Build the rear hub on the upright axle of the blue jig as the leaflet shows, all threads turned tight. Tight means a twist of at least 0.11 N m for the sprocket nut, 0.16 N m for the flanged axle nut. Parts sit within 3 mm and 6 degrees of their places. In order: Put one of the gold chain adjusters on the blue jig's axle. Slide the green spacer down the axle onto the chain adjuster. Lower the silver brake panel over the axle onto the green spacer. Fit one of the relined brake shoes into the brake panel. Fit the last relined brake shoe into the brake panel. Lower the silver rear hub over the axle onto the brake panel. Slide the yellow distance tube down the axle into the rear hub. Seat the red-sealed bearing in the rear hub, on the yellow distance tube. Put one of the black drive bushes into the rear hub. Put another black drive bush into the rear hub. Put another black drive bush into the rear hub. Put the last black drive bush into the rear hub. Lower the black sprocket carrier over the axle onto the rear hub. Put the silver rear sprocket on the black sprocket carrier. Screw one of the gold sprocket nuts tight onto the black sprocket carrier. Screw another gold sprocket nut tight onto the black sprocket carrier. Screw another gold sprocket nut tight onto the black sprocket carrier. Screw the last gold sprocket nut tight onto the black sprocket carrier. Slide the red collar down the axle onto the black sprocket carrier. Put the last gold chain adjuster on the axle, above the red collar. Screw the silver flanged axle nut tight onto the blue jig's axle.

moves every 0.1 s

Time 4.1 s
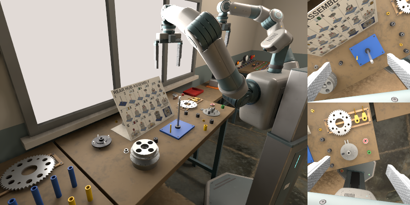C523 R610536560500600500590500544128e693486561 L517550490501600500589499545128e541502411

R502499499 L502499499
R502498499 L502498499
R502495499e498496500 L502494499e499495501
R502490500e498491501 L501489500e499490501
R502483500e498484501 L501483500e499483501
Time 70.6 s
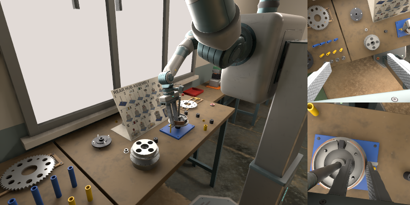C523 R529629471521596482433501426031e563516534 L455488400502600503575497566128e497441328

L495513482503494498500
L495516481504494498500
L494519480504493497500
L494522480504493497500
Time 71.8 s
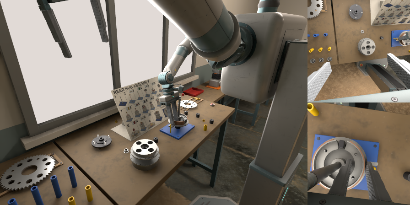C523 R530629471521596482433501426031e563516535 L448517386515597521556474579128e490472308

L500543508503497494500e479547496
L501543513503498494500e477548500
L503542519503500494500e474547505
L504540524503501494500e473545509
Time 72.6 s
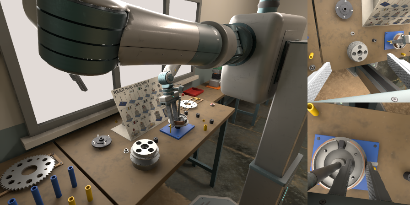C523 R530629471521596482433501426031e563516535 L450543401528593525553464577128e475500312

L510526540500505498500e470527528
L511522541499506500500e469522531
L512519541498506501500e471517534
L512515541498507502500e472513536
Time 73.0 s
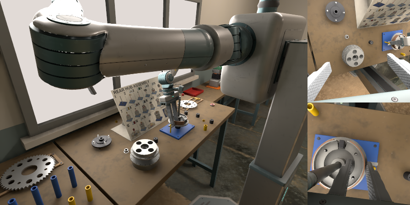C523 R529629471521596482433501426031e563515535 L453551414530593522557464574128e465509322

L512512540497507503500
L512509538497506504500
L512506536497506505500
L511504534496506506500
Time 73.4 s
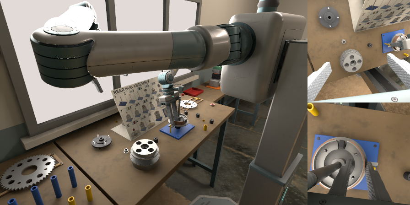C523 R529629471521596482433501426031e563515534 L456554426527595516564470570128e457512334

L510502531496506506500
L509500529496506507500
L508498525496505507500
L508497523496505508500
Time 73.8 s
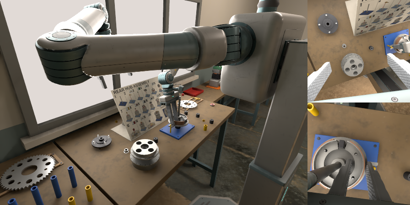C523 R529629471521596482433501426031e563515534 L459555436520597510571478567128e450515347

Re499502499 L506496520496504508500e494449519
L505496517496503508500e497441515
L503495515497503508500e500436512
L503495513496502509500e500443513
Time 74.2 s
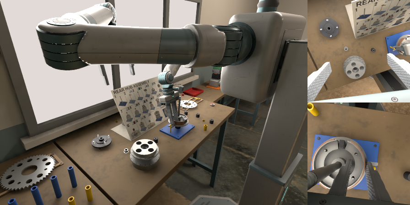C523 R529629471521596482433501426031e563515534 L460554441515599506575485565128e448508354

L501492512496502510500e500450515
L500491510496501510500e500458517
L500492508497501509500e500471515
L500495505498501506500e499485511
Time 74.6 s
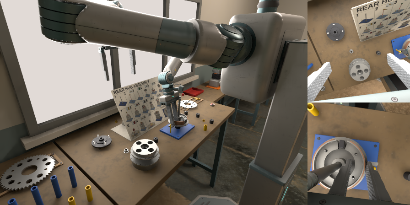C523 R530629471521596482433501426031e563515534 L460552445504600502577496564128e448494359

L500496504498501504500e499489510
L500496503499501503500
L501497502499500503500
hold
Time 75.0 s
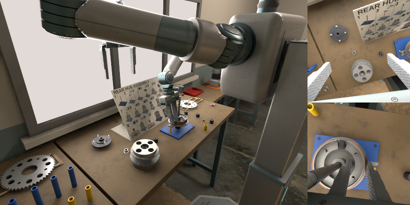C523 R530629471521596482433501426031e563515534 L460552446500600500577500563128e448491362

L502498500
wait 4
L503498500
hold
hold
L503498500
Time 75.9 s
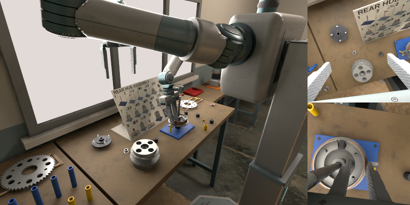C523 R530629471521596482433501426031e563515534 L460551446500600500577500564128e448491362

hold
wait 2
R501488500 L504508494
R501473500 L507520487499501499500
R501452500 L512538477498500498500
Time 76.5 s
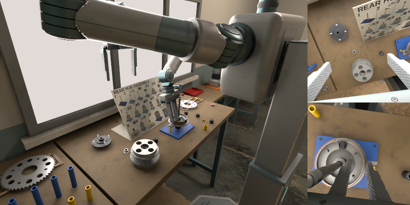C523 R529624471521596482433501426031e563513535 L461555443501600499577500563128e448492361

R501435499500499500500 L517551470497500497500
R502423500501495501500 L520562465496500497500e503527477
R502419501501489501500 L521566463496500497500e505525477
R504422503501478502500 L522568462496500497500
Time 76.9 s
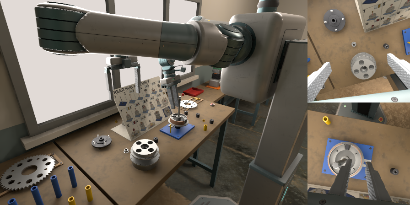C523 R529600471521597485438501422031e566497537 L466575432504600495577500563128e449501353

R507430508502469502500 L522568462496500497500
R515443520502462503500e516462504 L526567462496500497500
R524457533502458504500e525470514 L531564462496500497500
R536470548501455504500e539478528 L539558461497500497500
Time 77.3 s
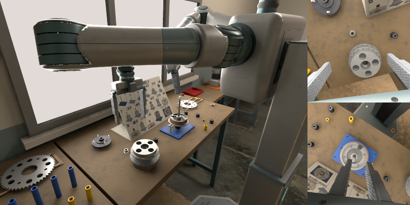C523 R534582478521598496476501403031e572483538 L474597420507599491577500564128e450509347

R544479559500452505500e552485538 L545552463497500497500
R551485565499451505500 L543546468497500497500
R554488565499450505500 L535541476497500497500
R557489562499451504500 L523533485e499516504
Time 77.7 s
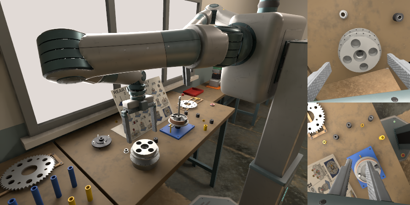C523 R550577499514599505530500405031e592479551 L487613410511599487577500563128e451515345

R558491559498451504500 L512524492
R560492556498451504500e596504535 L505514496
R562493554497451503500e605507530
R561494552496451503500e608512521
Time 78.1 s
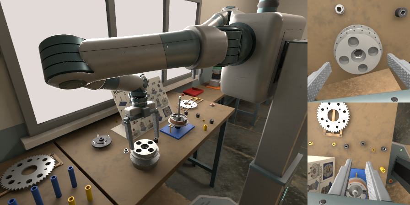C523 R569575517505600507576501435031e623480563 L489618408511598487577500564128e451518345

R560495550496452502500e610518513
R558497549496454501500e606520504
R556498550496456501500
R553498548496459500500
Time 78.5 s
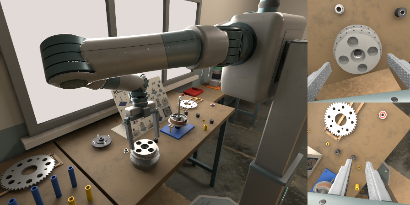C523 R588574534500600503598501481031e660486566 L489618408511598487577500563128e451518345

R548498544497463500500
R539499535498471500500
R528499526499481499500
R516499515499489499500
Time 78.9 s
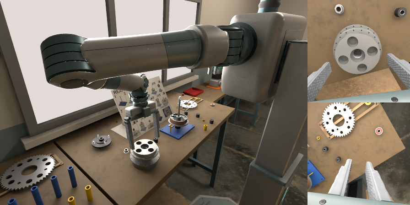C523 R601573545499600500599501512031e683494561 L489618408511598487577500563128e451518345

R508499507
hold
hold
hold
hold
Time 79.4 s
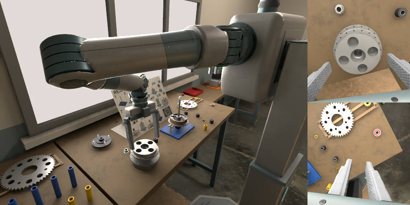C523 R602573546500600500599500515031e685495560 L489618408511598487577500563128e451518345

hold
R500500499
R499500499 L500500499
hold
hold
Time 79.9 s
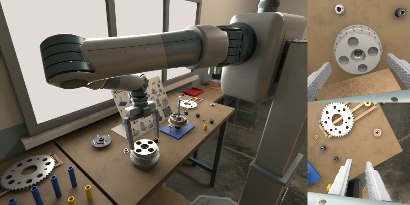C523 R601574546500600500599500515031e685495560 L489618408511598487577500563128e451518345

hold
L500500500
L500509501
L499518502
L499525502
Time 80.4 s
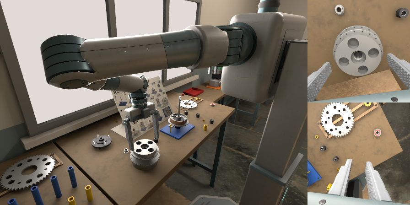C523 R601574546500600500599500515031e685495560 L488620408511598487577500564128e451518346

L500524501
L500517500
hold
hold
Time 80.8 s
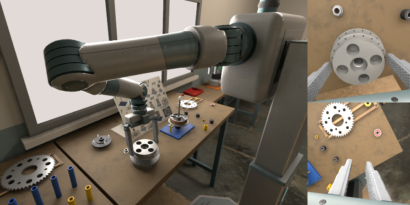C523 R601574546500600500599500515031e685495560 L488627409511598486577500564128e450521349

hold
hold
L500499500500500500460
L500499500500500500460
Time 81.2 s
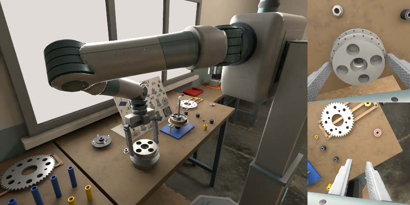C523 R601574546500600500599500515031e685495560 L488627409511598487577500563126e450521349

L501499500500500500460
L501499499500500500490
L501499499500500500490
L501499499500500500490
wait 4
L501488503
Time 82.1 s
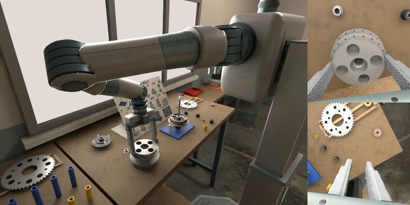C523 R601574546500600500599500515031e685495560 L488627409511598487577500564111e450521349

L500476509
L498462527
L497450545
L500445561e482480554
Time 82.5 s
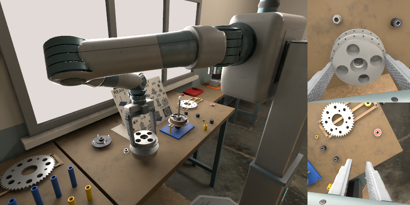C523 R601573546500600500599500515031e685495560 L487616418512598486577500564111e448518353

L505443568e481476566
L516443566501501501500e485473570
Re499496500 L526441562e490472573
L536440556e494468573
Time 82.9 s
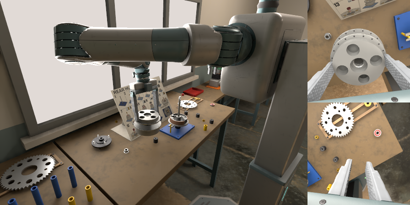C523 R601574546500600500599500515031e685495560 L492598439511598486577500563111e443511375

L541440554e499467575
L542441553e505465576
L541442553e509464572
L537446550e513465566
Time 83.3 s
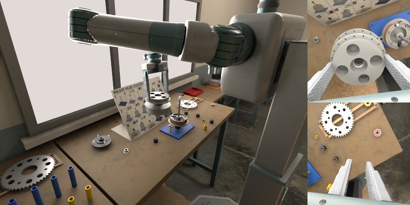C523 R601574546500600500599500515031e685494560 L505580457510598486578501563111e444499400

L532453544e515468556
L524465532501501499500e513477540
L516475521e510486527
L508485510e506493514
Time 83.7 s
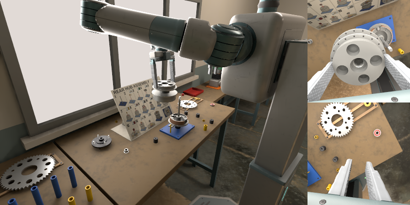C523 R601574546500600500599500515031e685494560 L513569468511598486578500562111e448491415

L503491503500500500500e503496507
Le501498502
L500497499
hold
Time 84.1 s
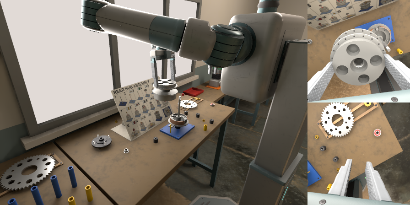C523 R601574546500600500599500515031e685494560 L513569468511598486578500563111e449490416

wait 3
L500496498
hold
hold
L513497504
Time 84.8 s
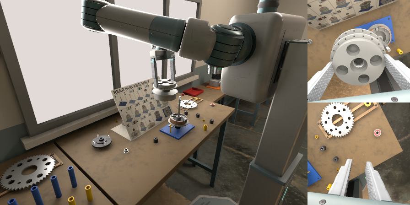C523 R601574546500600500599500515031e685494560 L513569468511598486578500563111e449490416

L527497511
L541497518
L549498523e521495553
L549500522500500499500e523495551
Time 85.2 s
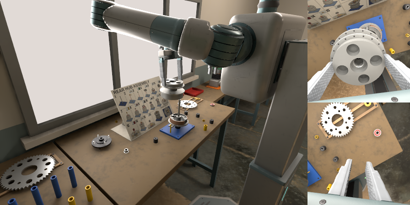C523 R601574546500600500599500515031e685494560 L526569474511598486578501563111e453489428

L544504519e522500546
L530513512e516509534
L517523506e509516523
L506524501e503518512
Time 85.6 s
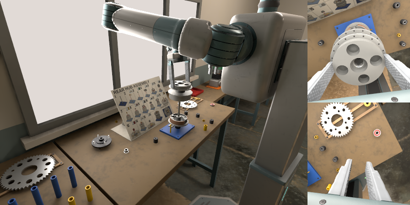C523 R602574546500600500599501515031e685494560 L536575479511598486578500563111e459490441

L501520499e501513506
L500514498
L500510498
L501505498
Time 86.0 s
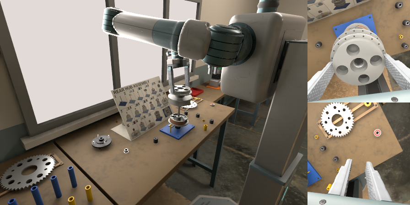C523 R601574546500600500599500515031e685494560 L536581479511598486578500563111e459495443

hold
hold
hold
L499509499
L500522499
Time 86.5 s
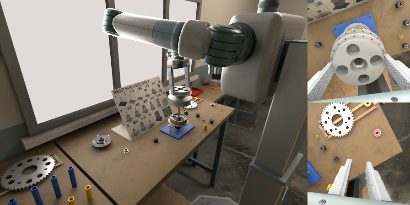C523 R601574546500600500599501515031e685494560 L536582479511598486578500563111e459496443

L500535498
L500541498
L500543498
L500543498
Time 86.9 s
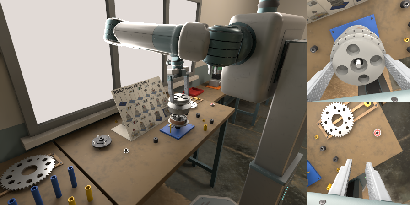C523 R601574546500600500599500515031e685494560 L536596479511598486578500563111e459506445

L500539498e502529505
Re498500501 L500535498e502525504
L500526498e503516504
L500517498e502512502
